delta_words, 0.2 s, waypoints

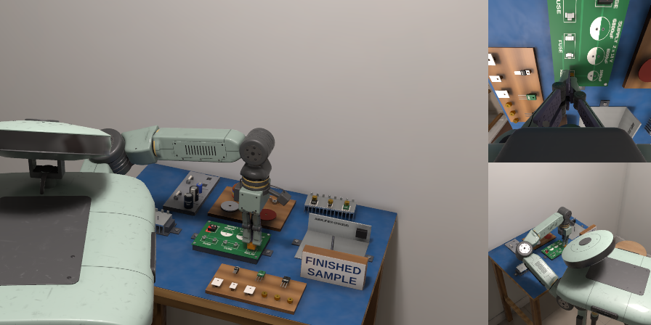R 65 1100 1627, 0 100 0, 32 0 95, 0. Base. Camera 1157, 2 48 88, 100 -4 0

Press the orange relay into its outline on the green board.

R down 5 tipaway 0 open 1 B500500500
